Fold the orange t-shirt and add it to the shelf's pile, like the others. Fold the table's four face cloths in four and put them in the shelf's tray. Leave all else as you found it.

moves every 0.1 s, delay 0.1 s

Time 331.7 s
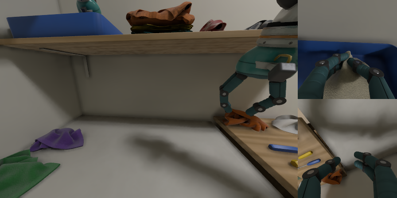C517 R559526310502596526411489545030t500476645i512523646m488523646e620486255 L439457394498563577600508496000t500508644i512495646m488486645e416446282 E503517

L502475486503501497500
L502475486502501497500
L502476486502500496500
L503476486503500496500
L502475487503500497500
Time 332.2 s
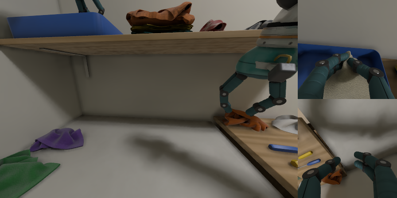C517 R559526310502597526411489545030t500476645i512523646m488523646e620486255 L440443386503559581600502495000t500508644i512495646m488487645e410442278 E503517

L503475487502500498500
L504474486502500499500
L504471486502500500500
L504469486502500500500
L505470486502500500500
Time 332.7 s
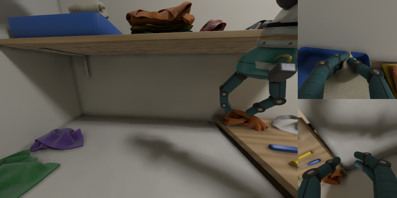C517 R559526310502597526411489545030t500476645i512523646m488523646e620486255 L442428379504555583600500495000t500508644i512495646m488487644e409435274 E503517

L505470486503500500500
L506471486503500500500
L506473485502500500500
L507475485502500500500
L507478484502500500500
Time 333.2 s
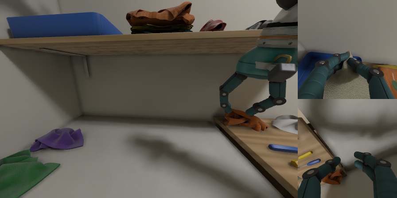C517 R559526310502597526411489545030t500476645i512523646m488523646e620486255 L445412370504551586600500495000t500508644i512495646m488487644e411428271 E503517

L508483484502500500500
L507487483503500499500
L508492482
L509496480501500500500
L511498479
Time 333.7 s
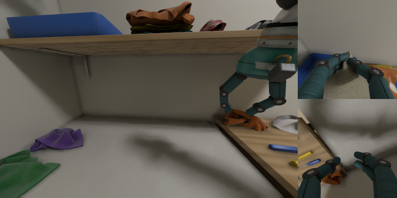C517 R559526310502597526411489545030t500476645i512523646m488523646e620486255 L449404361504547588600500496000t500508644i512495646m488487644e408425268 E503517

L512499478
L513500476
L514501475
L514500476
L513500478
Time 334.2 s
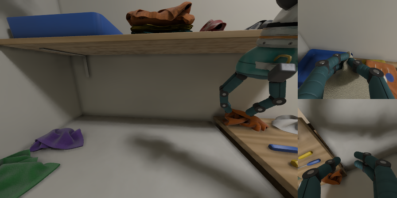C517 R559526310502597526411489545030t500476645i512523646m488523646e620486255 L456404348504547588600500496000t500508644i512495646m488487644e405424265 E503517

L511500481
L509500486
L505500493
hold
hold
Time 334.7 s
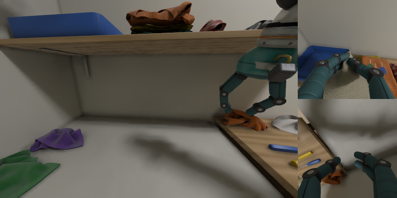C517 R559526310502597526412489545030t500476645i512523646m488523646e620486255 L461404340504547588600500496000t500508644i512495646m488487644e405423264 E503517

hold
hold
hold
hold
B498499500
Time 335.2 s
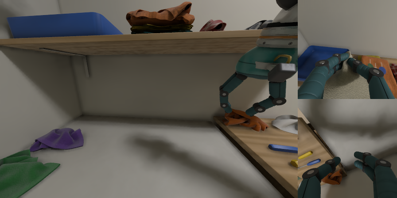C517 R559526310502597526411489545030t500476645i512523646m488523646e620486255 L461404340504547588600500496000t500508644i512495646m488487644e405423264 E503517

B488496500
B473491500
B459486500
B452484500
B452484500
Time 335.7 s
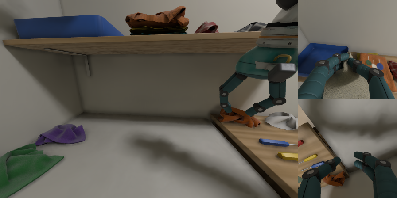C517 R560525305502597526411489545030t500476645i512523646m488523646e622485246 L462403335504547588600500496000t500508644i512495646m488487644e407422255 E503517

B458486500
B470489500
B485495500
hold
hold
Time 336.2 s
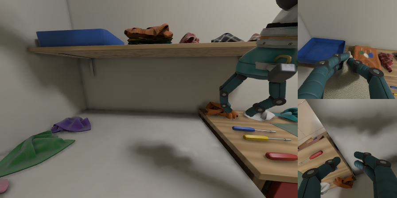C517 R558525309501596527412489545030t500476645i512523646m488523646e618485254 L460403339504547588600500495000t500508644i512495646m488487644e403422263 E503517

hold
hold
hold
hold
hold
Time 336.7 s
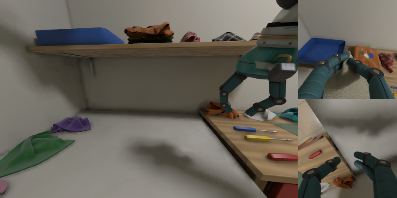C517 R560525310502596526412489545030t500476645i512523646m488523646e620485254 L461403340504547588600500495000t500508644i512495646m488487644e405422263 E503517

hold
L500499500
hold
hold
hold
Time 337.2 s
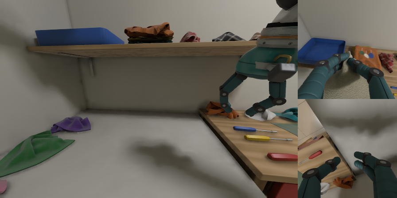C517 R560525310502597526412489545030t500476645i512523646m488523646e620485254 L461403340504547588600500496000t500508644i512495646m488487644e405422263 E503517

hold
hold
L501506498499500500500
L502513497498500500500
L502520497497501501500
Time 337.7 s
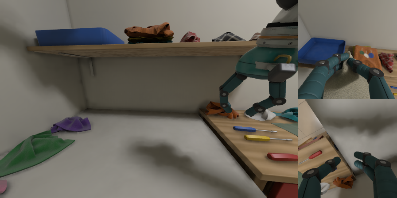C517 R559525310502597526412489545030t500476645i512523646m488523646e620485254 L461405340504548588600500495000t500508644i512495646m488487644e405423264 E503517

L503525496496501501500
L504529495495501501500
L505531495495501502500
L505532495495501502500
L505532495495501501500
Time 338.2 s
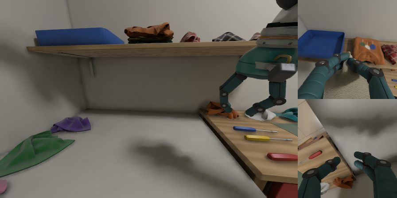C517 R559525310502597526412489545030t500476645i512523646m488523646e620485254 L463420337504555584600502494000t500508644i512495646m488487644e401427265 E503517

L505532496495501501500
L505532496495501501500
L506532495494501501500
L506531495494501502500
L506531496495501502500
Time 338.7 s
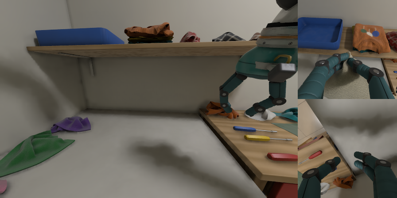C517 R559525310502597526412489545030t500476645i512523646m488523646e620485254 L466438335504563578600504492000t500508644i512495646m488487644e399433267 E503517

L506532496495501501500
L507532496495501501500
L507531496494501502500e501506504
L507531496494502502500
L507531496494501501500
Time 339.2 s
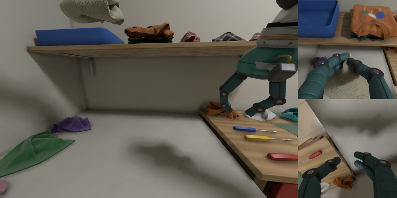C517 R560525310502596526412489545030t500476645i512523646m488523646e620485254 L470456332503570571599506489000t500508644i512495646m488487645e399437270 E503517

L506532497493501501500
L507531497493501501500
R500499500 L508531497493502501500
L508531497492502501500
L507531497492501501500
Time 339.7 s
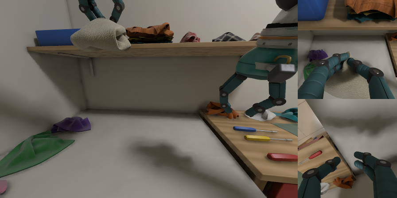C517 R560525310502597526412489545030t500476645i512523646m488523646e620485254 L474473330504579562599506486000t500508644i512495646m488487645e402443274 E503517

L508531497493501501500
L508531497493501502500
L509531497493501502500
L509531497493501501500
L509531497493501501500
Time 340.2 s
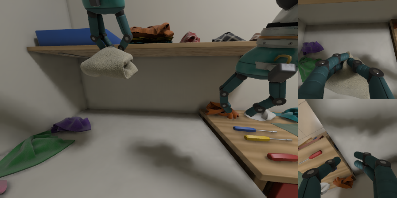C517 R560525310502597526412489545030t500476645i512523646m488523646e620485254 L478491329502586550598507483000t500507644i512495646m488487645e406450279 E503517

L509531498492502501500e509510507
L509531498493502501500m500520490
L509529497493501501500
L508526497494501501500
L507520499495501500500
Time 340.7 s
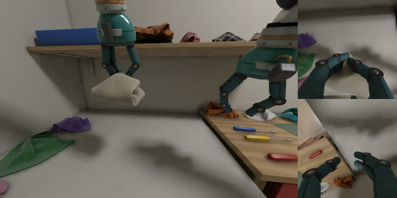C517 R559525310502597526412489545030t500476645i512523646m488523646e620485254 L483508327502592538598507480000t500507644i512495646m488487645e411457283 E503517

L505515499496501500500
L502508499
hold
L500500500
hold
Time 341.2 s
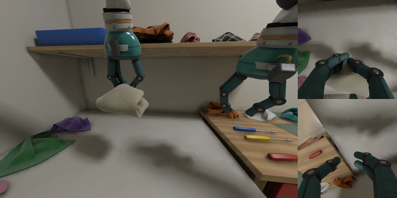C517 R559525310502597526412489545030t500476645i512523646m488523646e620485254 L485513327502594534597506478000t500507644i512495646m488487645e413459284 E503517

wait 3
L501505500501499500500
L502511500502499500500
L503517499502499500500
L503519499503499499500
L504522499504498499500
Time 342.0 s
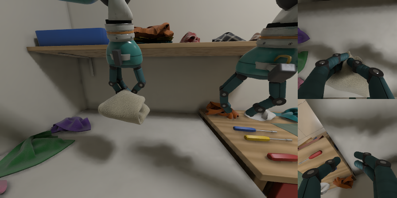C517 R560525310502597526412489545030t500476645i512523646m488523646e620485254 L486520326502593537598506480000t500507644i512495646m488487645e413463285 E503517

L504525499504498499500
L504525499504498499500
L504525499504498499500
L504524499504498499500
L503523499504498499500
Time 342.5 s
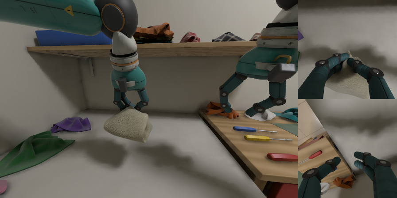C517 R559525310502597526412489545030t500476645i512523646m488523646e620485254 L488533326502589545599506485000t500507644i512495646m488487645e415471286 E503517

L502523499505499499500
L502523499505499498500
L502523499504498498500
L502523500504498499500
L502523500504498499500
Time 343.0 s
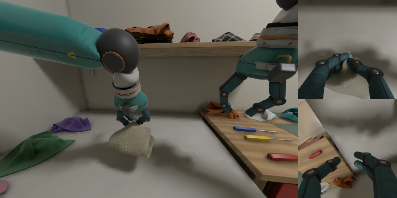C517 R559525310502597526412489545030t500476645i512523646m488523646e620485254 L490546326503585552599504488000t500507644i512495646m488487645e416480286 E503517

L501522499504498499500
L501521499504498499500
L500522500505498500500e505513500
L500521503505499501500
L501521506505499502500
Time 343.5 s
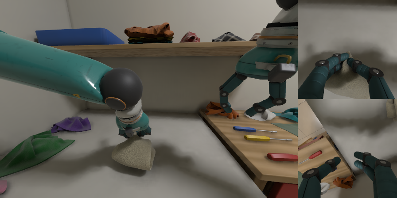C517 R560525310502597526412489545030t500476645i512523646m488523646e620485254 L490558327501581559600505491000t500507644i512495646m488487645e419488286 E503517

L501520510505498503500
L501520513505499503500
L501519514504499503500
L500517514504499503500
L501512511504499502500
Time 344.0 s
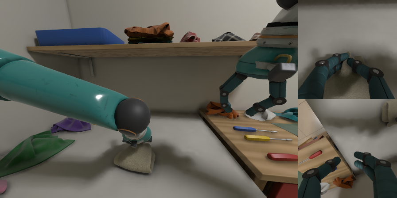C517 R560525310502597526412489545030t500476645i512523646m488523646e620485254 L491568334495575566599511495000t500507643i512495646m488487645e425495285 E503517

L501509508503499501500
L500505504
hold
L500500500
hold
Lt500473482i500526485m500519491
Lt500483490i500515492m500511495
Lt500506499i500492498m500495500
Lt500522502i500476500m500484502
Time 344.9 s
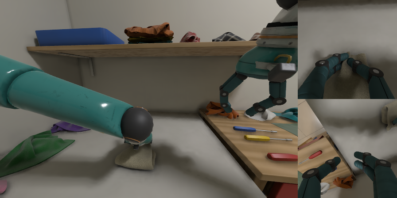C517 R559525310502597526412489545030t500476645i512523646m488523646e620485254 L491571336494574567599512496000t500507643i512495646m488486645e427497285 E503517

Lt500526502i500473500m500483502
Lt500525502i500477501m500484501
Lt500510500i500490500m500493500
Lt500502500i500498500m500498500
Lt500497500m500501500
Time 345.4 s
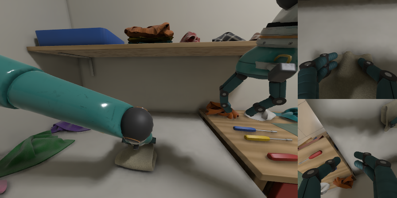C517 R559525310502597526412489545030t500476645i512523646m488523646e620485254 L491571336494574567599512496048t500533645i512469646m488468646e427497285 E503517

hold
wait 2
L499494500498500499500
L499488501497500498500
L498482501496500496500
L496479500494500495500
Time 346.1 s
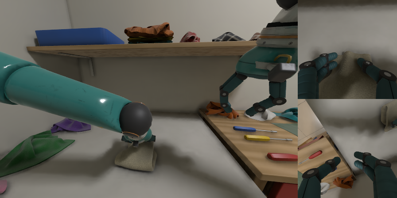C517 R559525310502597526412489545030t500476645i512523646m488523646e620485254 L490567336496576565599510495045t500531645i512469646m488469646e424494285 E503517

L495477501493500494500
L494479501493500494500
L492484501494496494500
L493487501495491494500
L492489500496489495500
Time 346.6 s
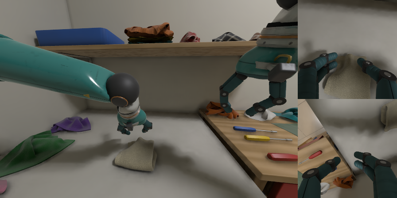C517 R559525310502597526412489545030t500476645i512523646m488523646e620485254 L487557336502583556600498499045t500531645i512469646m488469646e416487285 E503517

L490489500496489495500
L488489499496489495500
L487490498496489495500
L486491498495489494500
L486492497495489494500
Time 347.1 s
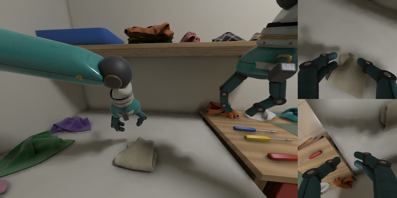C517 R559525310502597526412489545030t500476645i512523646m488523646e620485254 L481551335500587549597489520045t500531645i512469646m488469646e411485283 E503517

L484492497496489495500
L483493497496489495500
L481494497496489495500
L480495496496489495500
L479495496495489494500e483493492
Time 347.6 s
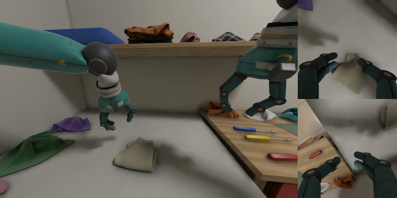C517 R559525310502597526412489545030t500476645i512523646m488523646e620485254 L472547333500591542589481542045t500531645i512469646m488469646e402483280 E503517

L479496496495489494500
L479497495496490495500
L480499495497491496500
L483499497497492496500
L488499498498494497500
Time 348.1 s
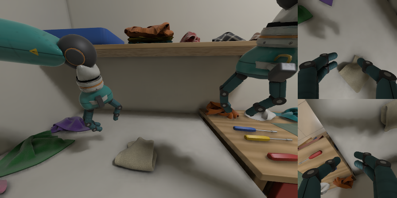C517 R559525310502597526412489545030t500476645i512523646m488523646e620485254 L460545331501593535577477559045t500531645i512469646m488469646e393481275 E503517

L493500499499497499500
hold
hold
hold
L505500502499502500500t500496500i500504500m500505500
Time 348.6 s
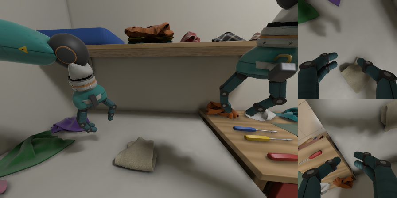C517 R560525310502597526412489545030t500476645i512523646m488523646e620485254 L458545330502594534574476562045t500531645i512469646m488469646e392480274 E503517

L510501504498504501500
L515503506497506502500t500496500i500504500
L518505508496508502500t500496500i500504500m500504500
L520506509496509502500t500493498i500505499m500505499
L521507509495510502500t500498500i500502500m500502500
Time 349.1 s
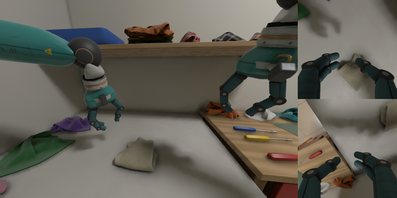C517 R559525310502597526412489545030t500476645i512523646m488523646e620485255 L466547334503596528582482554033t500525645i512475646m488475646e401482279 E503517

L520509508495510502500t500494499i500505499m500505499
L519510508496510503500t500487496i500510497m500510497
L518511507496510503500t500502501i500500501m500499501
L517511507495510502500
L515512507495510502500i500494502m500494502
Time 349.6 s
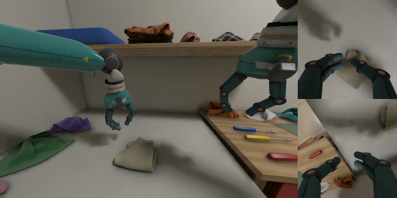C517 R559525310502597526412489545030t500476645i512523646m488523646e620485255 L476553338502598518592491538025t500521644i512479646m488479646e414485285 E503517

L515512506495510502500
L514513505496510502500
L512513505496510502500
L510514504496509502500
L510515504496507501500
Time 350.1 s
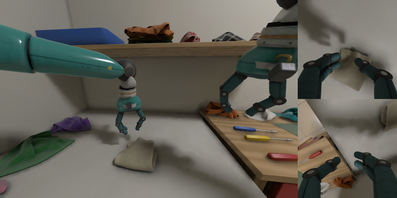C517 R559525310502597526412489545030t500476645i512523646m488523646e620485255 L484560340501600508598498521032t500525645i512476646m488476647e427489287 E503517

L509517503496506501500
L508519503497505501500
L507520503497505500500
L505518502497505500500
L504514501498503500500
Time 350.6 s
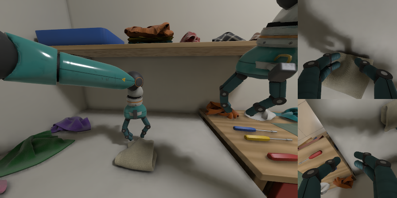C517 R559525310502597526412489545030t500476645i512523646m488523646e620485255 L488571342500600501599500511032t500525645i512476646m488476647e439494287 E503517

L503511501499502500500
hold
L500502500
hold
hold
Lt500496500i500504500m500504500
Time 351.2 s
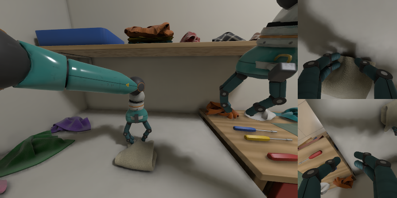C517 R559525310502597526412489545030t500476645i512523646m488523646e620485254 L488574342500600500600500509032t500525645i512476646m488476647e442496287 E503517

Lt500495500i500505500m500505500
Lt500495500m500505500
Lt500495500i500505500m500505500
Lt500495500i500505500m500505500
Lt500495500i500505500m500505500
Lt500495500i500505500m500505500
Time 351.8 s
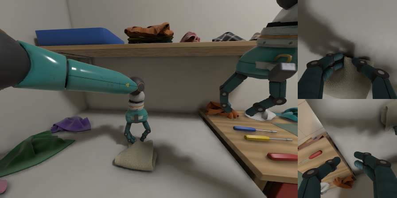C517 R560525310502597526412489545030t500476645i512523646m488523646e620485254 L488574342500600500600500509017t500517646i512483647m488483647e441496287 E503517

Lt500495500i500505500m500505500
Lt500495500i500505500m500506500
Lt500495500i500505500m500506500
Lt500494500i500505500m500507500
Lt500494499i500505500m500507499
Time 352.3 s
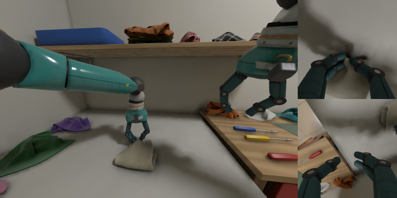C517 R559525310502597526412489545030t500476645i512523646m488523646e620485254 L488574342500600500600500509006t500512646i512489647m488488648e441496287 E503517

Lt500493499i500506500m500509499
Lt500498499i500506500m500505498
Li500507499
Lt500496498m500506497
Lt500483492i500512494m500515493
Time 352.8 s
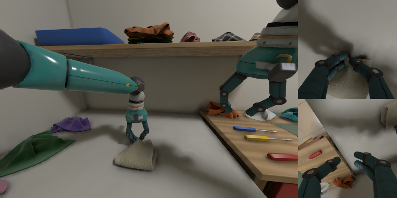C517 R559525310502597526412489545030t500476645i512523646m488523646e620485255 L488574342500600500600500509003t500512647i512494648m488490648e441496287 E503517

Lt500471484i500520488m500524488
Lt500464476i500527483m500531483
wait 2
Lt500467478
L500498500
L500494498502500500500
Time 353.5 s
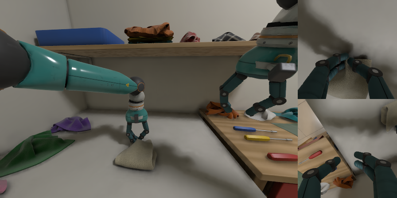C517 R559525310502597526412489545030t500476645i512523646m488523646e620485254 L488573342500600500600500509000t500508645i512495647m488492647e441496287 E503517

L500488497504500500500
L500484495505500500500
L500482494506500500500
L500480492507500500500
L500479491507500499500
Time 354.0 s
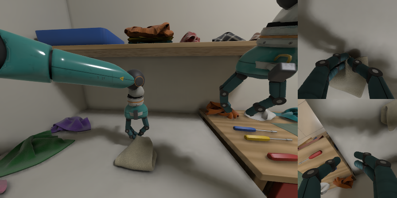C517 R560525310502597526412489545030t500476645i512523646m488523646e620485254 L488564339500599511600499509000t500508645i512495647m488492647e431490287 E503517

L499480490507500499500
L499481490507500500500
L500480490507500500500
L500480490506500500500
L499481490506500500500
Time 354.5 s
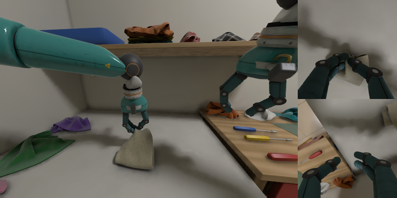C517 R560525310502597526412489545030t500476645i512523646m488523646e620485254 L488553334501597524600497508000t500508645i512495647m488492647e422484287 E503517

L499482489505500500500
L500482488504500499500
L500482488504500499500
L499482487504500500500
L499482486504500500500
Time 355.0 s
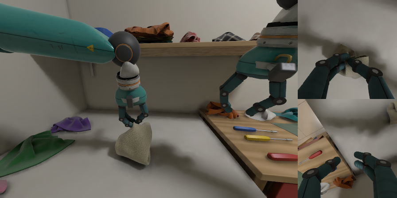C517 R559525310502597526412489545030t500476645i512523646m488523646e620485254 L488543327501594533600496508000t500508645i512495647m488492647e416479286 E503517

L499482486504500500500
L500484486504500500500
L500485487504500500500
L499487488503500500500
L499490491502500500500
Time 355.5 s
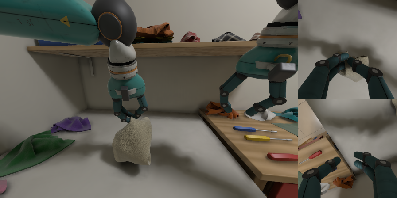C517 R560525310502597526412489545030t500476645i512523646m488523646e620485254 L487534320502591540600495508000t500508645i512495647m488492647e413474285 E503517

L500494494502500500500
hold
hold
hold
hold
